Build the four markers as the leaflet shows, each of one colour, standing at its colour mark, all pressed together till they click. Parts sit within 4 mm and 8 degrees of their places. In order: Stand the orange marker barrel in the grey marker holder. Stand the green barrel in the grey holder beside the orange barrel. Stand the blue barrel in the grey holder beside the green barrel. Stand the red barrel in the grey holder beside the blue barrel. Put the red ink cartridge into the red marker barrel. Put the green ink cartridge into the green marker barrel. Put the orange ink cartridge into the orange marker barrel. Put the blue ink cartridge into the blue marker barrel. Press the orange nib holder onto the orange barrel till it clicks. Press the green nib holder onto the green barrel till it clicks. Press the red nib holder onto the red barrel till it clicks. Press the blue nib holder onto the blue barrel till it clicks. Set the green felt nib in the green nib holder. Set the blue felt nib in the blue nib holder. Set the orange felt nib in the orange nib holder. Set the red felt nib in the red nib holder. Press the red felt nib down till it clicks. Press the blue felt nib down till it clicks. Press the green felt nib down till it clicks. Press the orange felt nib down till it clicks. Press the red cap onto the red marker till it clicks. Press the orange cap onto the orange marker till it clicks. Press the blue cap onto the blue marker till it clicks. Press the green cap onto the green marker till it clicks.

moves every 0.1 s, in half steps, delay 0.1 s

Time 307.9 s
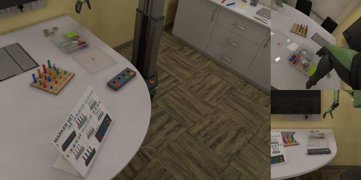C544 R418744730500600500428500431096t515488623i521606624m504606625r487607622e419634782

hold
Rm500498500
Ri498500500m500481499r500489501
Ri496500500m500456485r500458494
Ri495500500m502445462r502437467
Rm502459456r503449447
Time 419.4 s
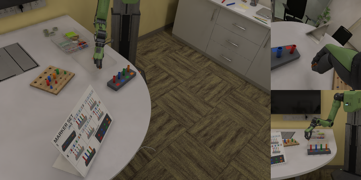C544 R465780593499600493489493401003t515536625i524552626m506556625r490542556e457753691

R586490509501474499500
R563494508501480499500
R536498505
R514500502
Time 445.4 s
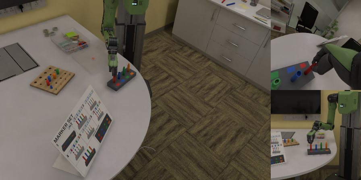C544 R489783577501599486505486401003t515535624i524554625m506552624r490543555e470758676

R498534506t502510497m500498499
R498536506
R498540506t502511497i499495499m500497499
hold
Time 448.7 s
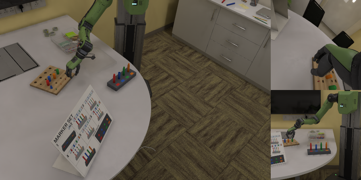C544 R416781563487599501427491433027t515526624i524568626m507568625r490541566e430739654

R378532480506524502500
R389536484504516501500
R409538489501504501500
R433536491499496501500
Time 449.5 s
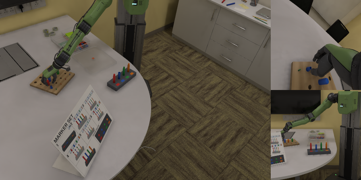C544 R379795557487599508417493445027t515526624i524568626m507568625r490541566e430730635

hold
hold
hold
hold
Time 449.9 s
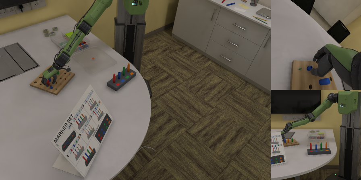C544 R379796558486599507418493443027t515526624i524568626m507568625r490541566e430730636

R501502499
hold
R503500500
hold
hold
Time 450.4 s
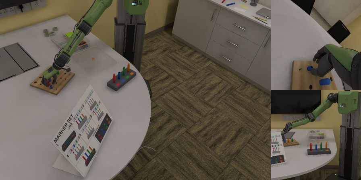C544 R380797557486599507418493443027t515526624i524568626m507568625r490541566e431730635

hold
R503514500500494500500t500505500i500494500m500495500
R503528500500490500500
R503530500500490500500i499493500m500495500
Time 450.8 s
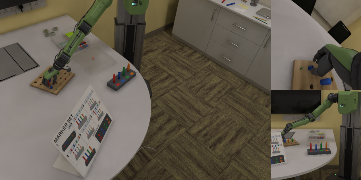C544 R380799557486599507420493441022t515528624i524565626m507566625r490541566e431731635

R501522499500492500500t500504500i499493500m500495500
R500512500t500504500i500493500m500495500
R500506500499498501500t500504500i500493499m500495500
Rt500504500i500493499m500495500
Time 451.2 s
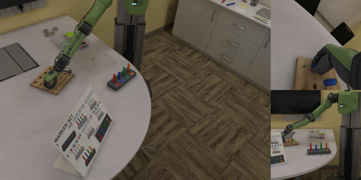C544 R380803557486599506422493437010t515533624i524556626m507559625r490541566e432731634

Rt500502500m500495500
R500500500500500500500t500501500i500499500m500499500
Rt500506498i499499499m499498498r500500499
Rt501511496i499497498m499497497r500500497
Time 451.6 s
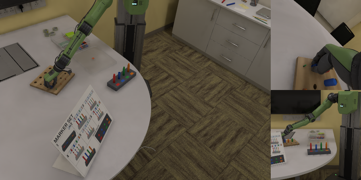C544 R380803557486599506423493437006t515533625i524553626m507557626r490541566e432731634

Rt501513496i499495498m499495497
R499496501t501511497r500500497
R499480501500506500500r500500497
R501460501500514500500i498495498
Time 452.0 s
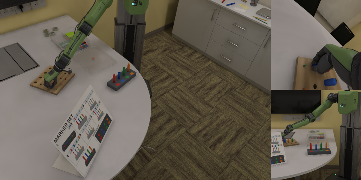C544 R380803557486599506422493437004t516536624i524553625m506557625r490541563e432731634

R520444504500518500500r500500497
R547436510500516500500t500509497i498495498m500494498r500501497
R581444521
R607456528500496500500r500501497
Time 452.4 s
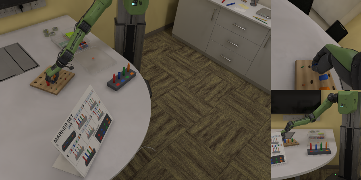C544 R387790559486599507416492447003t516537624i523552625m506557625r490541559e429732640

R618466530499484499500
R621472529500476497500
R624476529498470496500t500510497r500501499
R625478528497466495500
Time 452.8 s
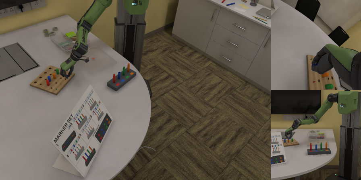C544 R412782566486599504424492436003t516536624i523552625m506556625r490542557e429738653

R624480529497462495500
R625482531497458495500
R626482529498458493500
R626484529498456493500
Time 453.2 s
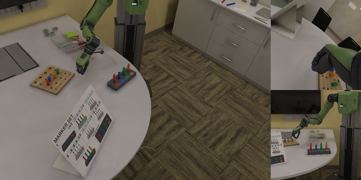C544 R438777572489599498445492417003t515536624i523552625m506556625r490543556e432743663

R626486529498456493500
R628488530498456493500
R628490530498456493500
R628492530500456494500
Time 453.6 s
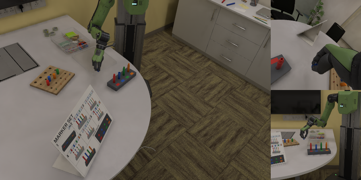C544 R464774579495600494474493404003t515536624i523552625m506556625r490543556e445751670

R622494528500456494500t499510496
R613498526500460497500
R595506523500464497500
R576514517501472499500
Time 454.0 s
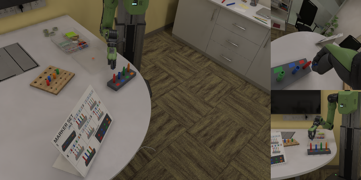C544 R489773585500600493505493400003t515536624i523552625m506557625r490543556e467757676

R547520510501484499500
R522524506499492499500
R509518502
R504508501501500499500
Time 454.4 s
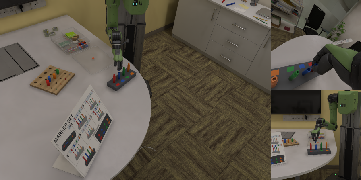C544 R497777587501600492516492402003t515536624i523552625m506557625r490543556e479758680

hold
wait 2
R500500500
hold
hold
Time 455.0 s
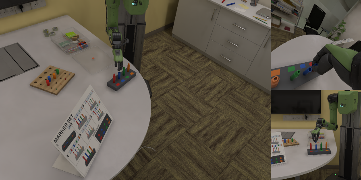C544 R497778587501600493515493401003t515536624i523552625m506557625r490543556e479758681

R503512503496494504500
R503524505495488509500
R505522507494486510500
R504514504495486509500
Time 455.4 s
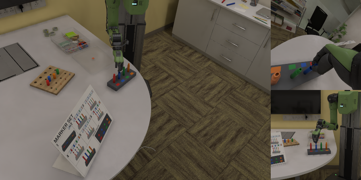C544 R498781588498600491522491403003t515536624i523552625m506557625r490543556e480758683

R501512501498492506500
R501512499
R500514500
R499520501t500509497i499495498
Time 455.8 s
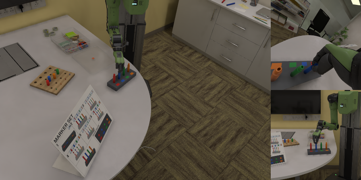C544 R498783588495599488527490404003t515536623i523552625m506556625r490543556e481758685

R500528503
R500534503
R499538504t502510497
R499536504
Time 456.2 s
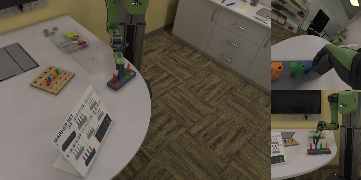C544 R498785587495599486527488404003t514536623i523551624m506556624r490543556e480758686

hold
hold
R500524503
R500514503
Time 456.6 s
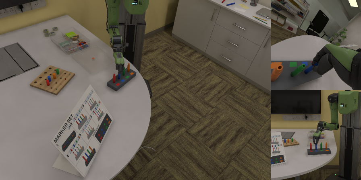C544 R498785588495599486527487404003t515536623i523551624m506557624r490543556e480758686

R499506501
R500500500
hold
hold
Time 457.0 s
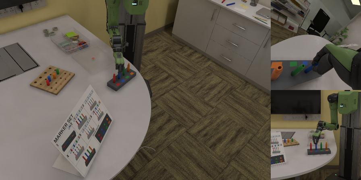C544 R498785588495599488527490404003t515536623i523551625m506557625r490543556e480758686

R500502500
hold
Rt500508498i499497499m500495498
R500500500t500503500i500499500m500498500
Rt500499500i500501500m500501500
R500498500t500498500i500502500m500502500
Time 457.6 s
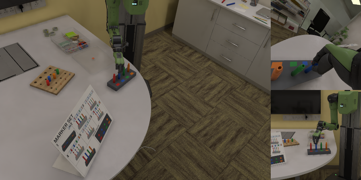C544 R498785588495599488527490404004t515536624i524552625m506557625r490543556e480758685

R500494500t500497499i500503499m500504499
R500480500t500496500i500504500m500504500
R497464497500502500500t500490500i500515500m500510500r500498504
R483450493501508499500t500492501i500514501r500497506
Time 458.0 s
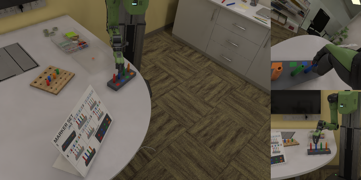C544 R498783588495599489527490404010t515533624i524555624m506561625r490543556e481758685

R462448488505518497500r500498507
R439472481510532495500r500499506
R422504474512544492500
R418520472509548492500m501500500
